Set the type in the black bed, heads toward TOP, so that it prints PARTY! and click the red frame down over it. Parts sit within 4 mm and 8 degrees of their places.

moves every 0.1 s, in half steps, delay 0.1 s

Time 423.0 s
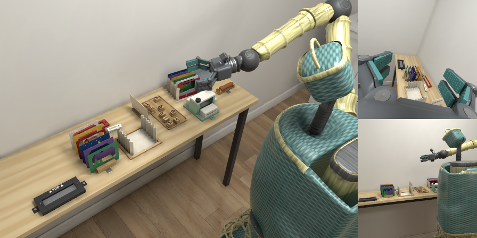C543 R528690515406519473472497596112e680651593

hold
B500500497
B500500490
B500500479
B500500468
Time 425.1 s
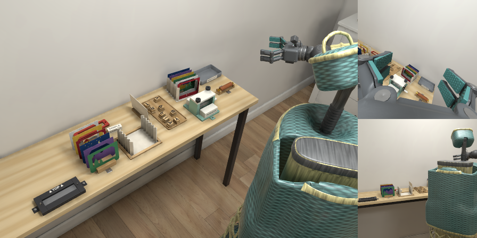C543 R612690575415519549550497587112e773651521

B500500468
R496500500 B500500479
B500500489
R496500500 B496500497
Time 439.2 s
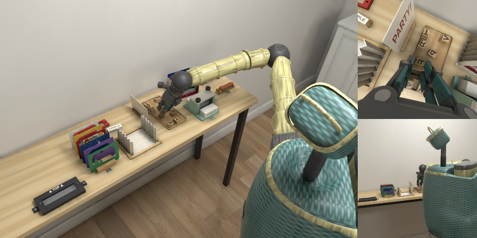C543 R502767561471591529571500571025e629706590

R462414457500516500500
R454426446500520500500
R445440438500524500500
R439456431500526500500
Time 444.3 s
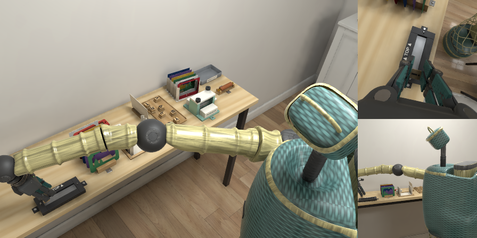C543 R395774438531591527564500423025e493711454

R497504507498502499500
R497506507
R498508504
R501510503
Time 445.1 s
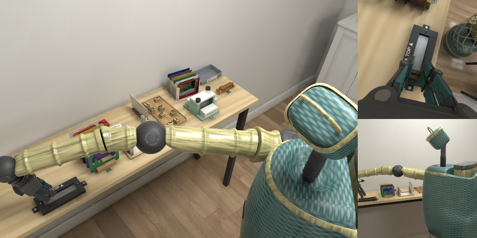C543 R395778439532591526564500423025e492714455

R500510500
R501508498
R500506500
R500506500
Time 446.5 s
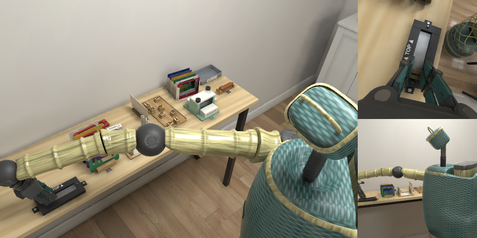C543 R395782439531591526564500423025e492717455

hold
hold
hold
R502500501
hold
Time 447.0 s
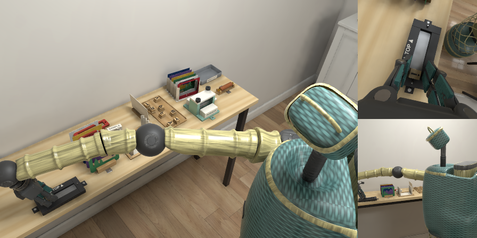C543 R395783439531591526564500423037e492717455

R500494500
R500480500
R501458503
R506428507500496500500
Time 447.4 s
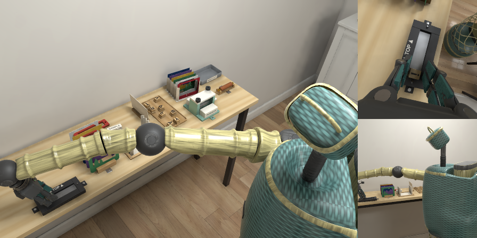C543 R395781439531591526564500423037e492716455

R511412514500490500500
R523406526500482500500
R537414539500472500500
R552426554500462500500
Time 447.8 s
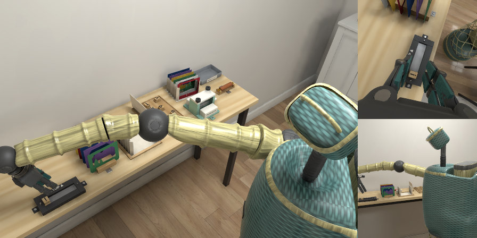C543 R397764442529591528570500428037e495700462

R562440563499456497500
R565458569499450497500
R568474573498448499500
R573484577498446499500
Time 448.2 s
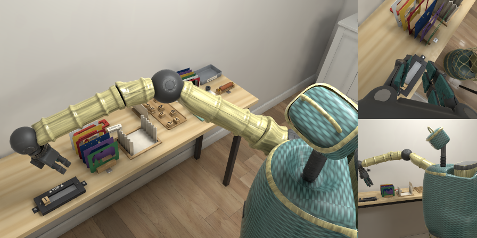C543 R410751455519591536589500454037e506675483

R573490577498446499500
R572498574498446499500
R572500574501446498500
R572498574501446498500
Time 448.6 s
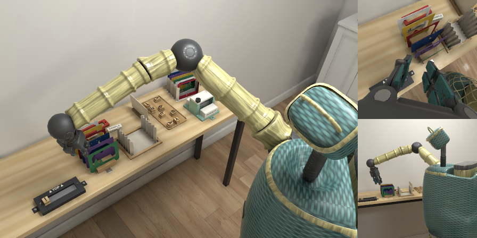C543 R426749472502592540600500494037e522660508

R573498572498446499500
R573498572498446499500
R572500574501446498500
R572500574501446498500
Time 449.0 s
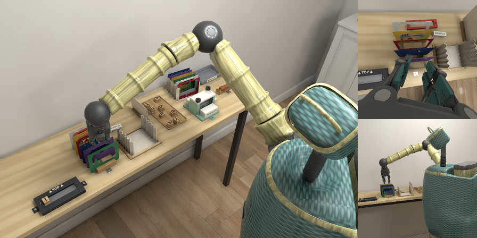C543 R442749488485592537593501536037e542655532

R573500572499446497500
R573498571498446499500
R573500571500446500500
R573500571501446498500
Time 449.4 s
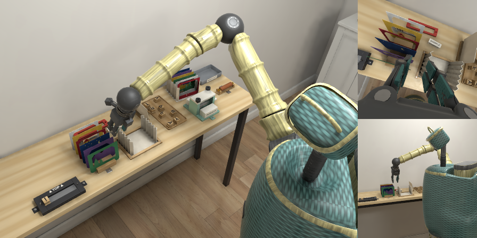C543 R459749506469591526567501574037e573662561

R572498570501446498500
R572500570501448498500e626584585
R572500568501448498500
R571500567501448498500
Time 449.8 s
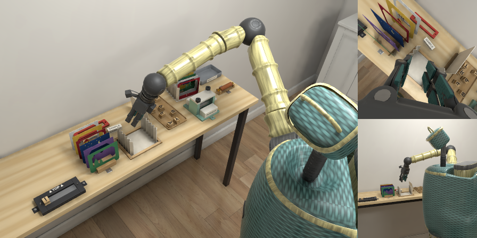C543 R473749519462591515536500593037e594674576

R571500565501448498500
R573500566499446497500
R574502569499446497500
R575510571501446498500
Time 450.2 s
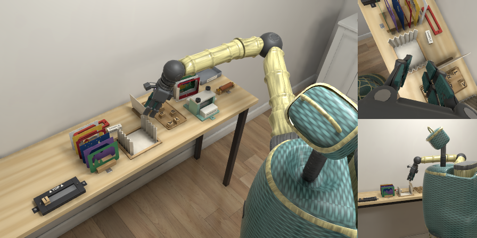C543 R489749534460591498497500600037e620698588

R574520569501446498500
R571534565501450498500
R565548560501454498500
R556568552501460498500
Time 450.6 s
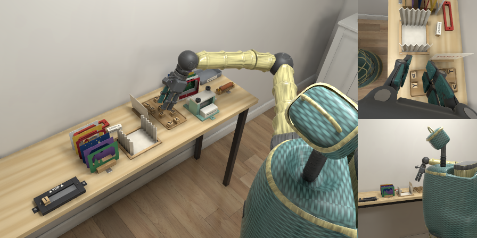C543 R506753549463591483458500591037e640725591

R544580539501468498500
R529582524502480496500
R516572514502490496500
R506552505
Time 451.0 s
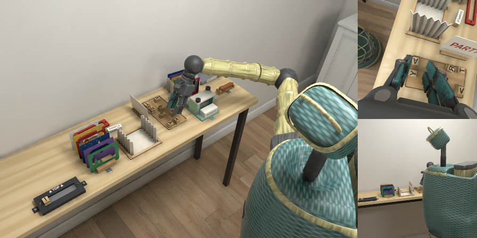C543 R515770558468591474437500578037e650743589

R503532499
R499512497
R499502497
R501498498500500500500
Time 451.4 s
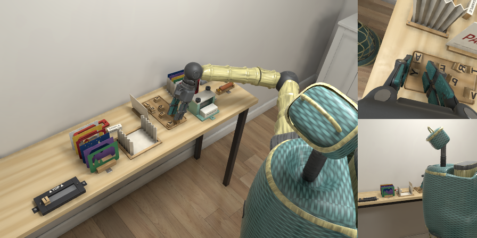C543 R516778559469592474436500577037e651745588

hold
hold
hold
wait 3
R498506499
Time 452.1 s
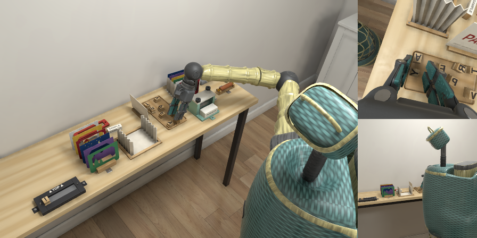C543 R516778559469592474436501577037e651745588

R496512498502502501500
R499520497
R501524498
R500520500
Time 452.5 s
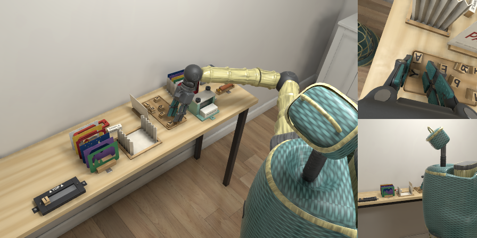C543 R516782558469592475437500577037e652746588

R498512499500500500485
R499504497
hold
hold
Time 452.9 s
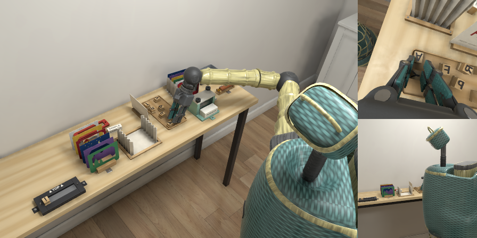C543 R516784558469592475437500577025e652746588

R500496500500500500495
R501486498
R501474498
R501462498
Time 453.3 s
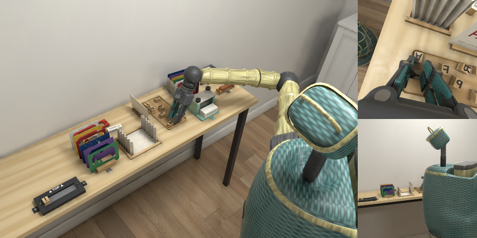C543 R516782558469592475437500577025e652746588

R499454497
R497444497500502500500
R493432492500504500500
R481416483500512500500
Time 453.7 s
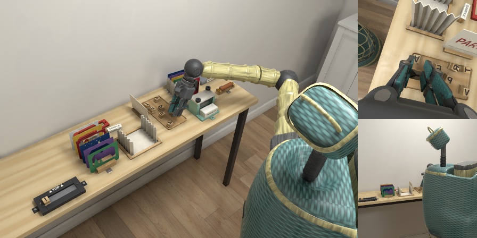C543 R516771558468592475437500578025e651744589

R467408470500524500500
R451418454500536500500
R437432441500544500500
R429452433501550503500
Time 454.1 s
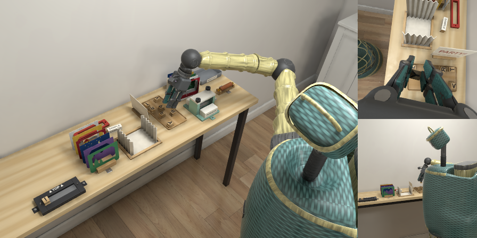C543 R507753551465592482455500590025e643729591

R426468427501554503500
R423482428499558502500
R423494428499558502500
R427500429499554502500
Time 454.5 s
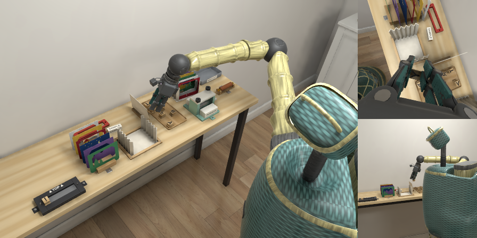C543 R489747534460592501501500600025e619695587

R428500430501554503500e383404458
R428500432501554503500e377418451
R428502430499554502500e374418439
R428500430499554502500e374420425
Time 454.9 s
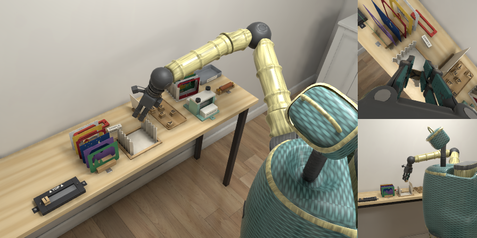C543 R475747521463592515536499593025e599679579

R429500428499554502500
R427500428500556500500
R426500427500558500500
R426500425501560503500
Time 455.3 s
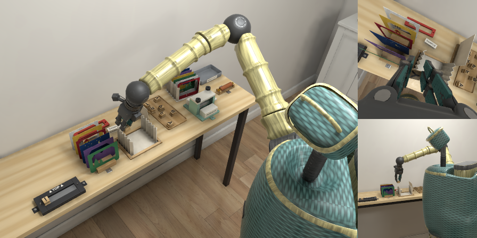C543 R459747505472592529571499570025e571663561

R426500425501560503500
R426498425499558502500
R425500424499558502500
R425500422502558501500
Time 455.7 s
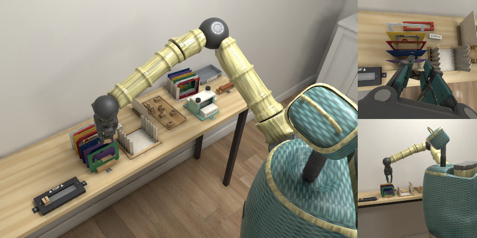C543 R441747487490592539596500526025e540656530

R426500421502558501500e404520391
R426500421501558503500
R426502425499558502500
R426504425499558502500
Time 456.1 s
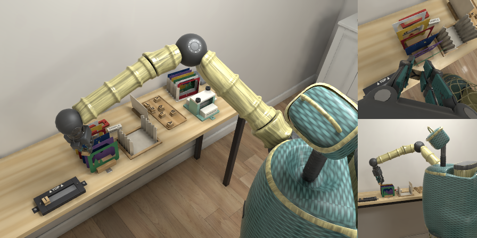C543 R427747472506591540599500487025e524660511

R427510423501558503500
R427522423502556501500
R431536425502554501500
R436554432501548503500
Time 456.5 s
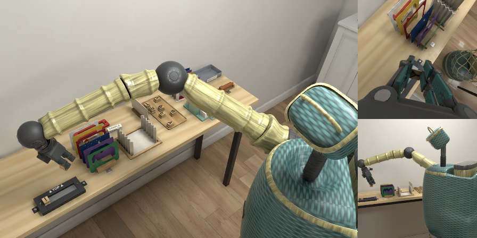C543 R411750455522591534584499446025e507673487

R446572445501540503500
R460584462499530502500
R475586478499520502500
R489572491
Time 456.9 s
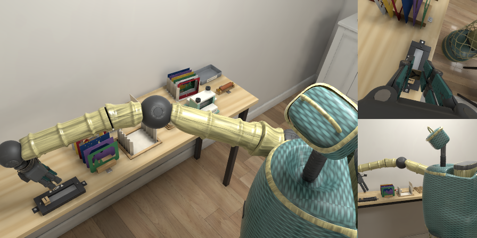C543 R400766444531591526566500425025e496695468

R497548497502502501500
R499528502
hold
hold
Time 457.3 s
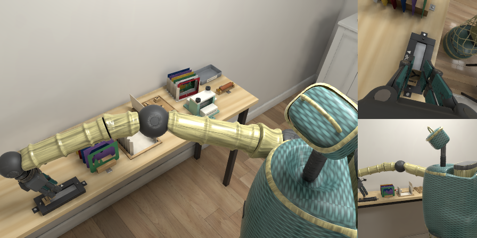C543 R399776443531591526564500423025e494704465

R502498501
hold
hold
hold
hold
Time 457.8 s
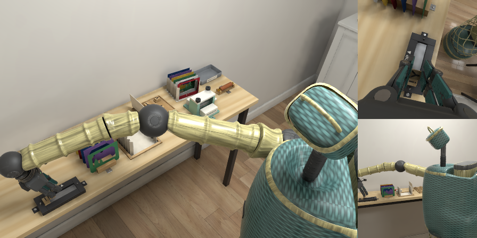C543 R399776443531591526564500423025e494704465

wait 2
R500500500
R500504500497502501500
R501508498
R500510500
R500510500
R501512498
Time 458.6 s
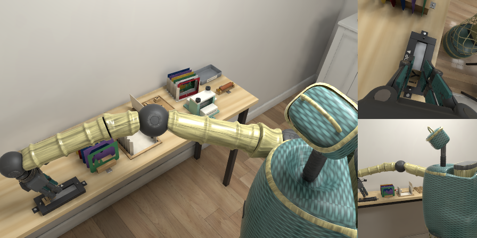C543 R399777443531592525563500423025e494704466

R500512500
R500510500
R500508500
R500506500
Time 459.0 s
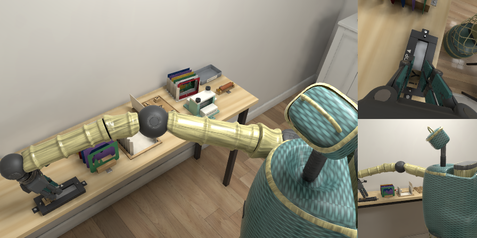C543 R399780443531592525563500423025e494706466

R500506500
R501506498
R500508496
R499508497
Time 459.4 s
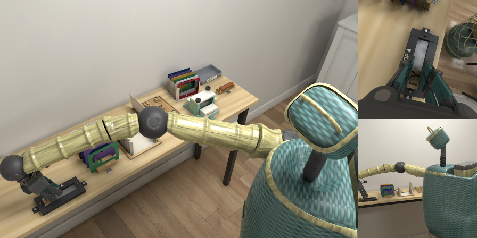C543 R399781443531592525563500423025e494706466

R501508498
hold
hold
R500500500
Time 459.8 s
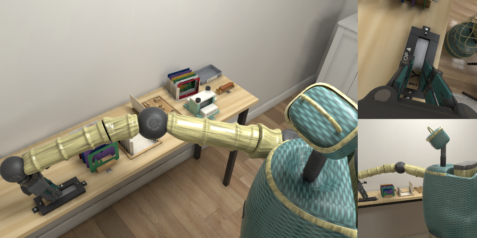C543 R399782443531592525563500423025e493707466

hold
hold
hold
R500500500500500500510
R500500500500500500508
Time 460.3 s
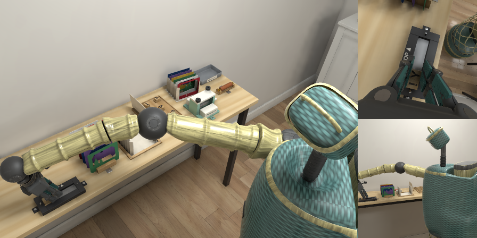C543 R399782443531592525563500423025e493707466

hold
hold
R501496498
R501484498
